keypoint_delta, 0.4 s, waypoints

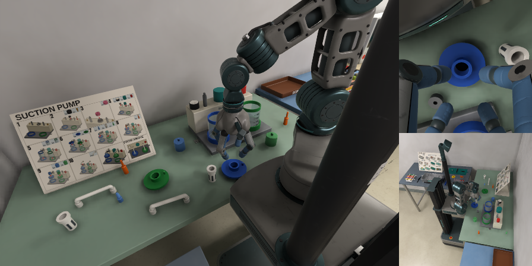R 74 433 485, 0 100 0, -77 0 64, 57, tips 0 -38 158, 37 0 158, 0 38 158, -38 0 157. Base. Camera 534, -5 59 81, 100 9 0

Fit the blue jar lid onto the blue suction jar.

R506538493514500512488500487t500501500i500500500m500500500r500500500 B500500500
